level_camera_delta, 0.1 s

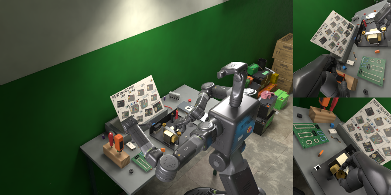R 212 1259 1371, 0 100 0, -93 0 36, 7, tips 7 32 123, 17 63 126, 6 45 63, -10 43 56, -22 42 51. L -82 1102 1161, 0 100 0, 6 0 -100, 20, tips 17 -22 107, 17 -72 108, 6 -43 74, -10 -40 66, -21 -39 59. Base. Camera 1375, 0 57 82, 100 1 0

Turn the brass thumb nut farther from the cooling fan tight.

R499499501501512499493t518543477i510452470m500500501r500499500l500500500 L500500500500500500501t500500500i500500500m500499500r500500499l500500500 B500500500
